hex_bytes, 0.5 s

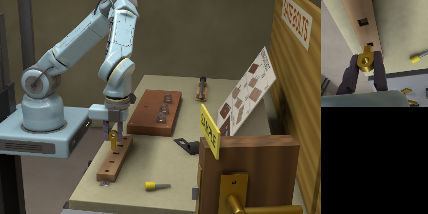R -108 515 1167, 0 100 0, 99 0 -13, 25. Camera 610, 1 34 94, 100 -2 0

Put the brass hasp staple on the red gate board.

D5B8547C7800800800FFF
